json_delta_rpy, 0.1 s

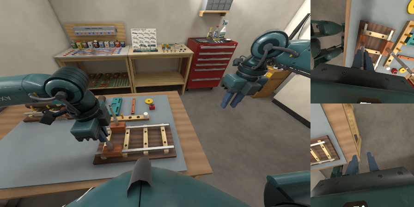R 378 -322 237, 0 0 -100, -2 -100 0, 30. L 316 150 186, 0 0 -100, 100 -2 0, 9. Base. Camera 112 -8 512, 73 -7 -67, -10 -100 0

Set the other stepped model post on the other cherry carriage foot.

{"left": {"position": {"x": -0.2, "y": 0.0, "z": -1.9}, "grip": 0.17}}
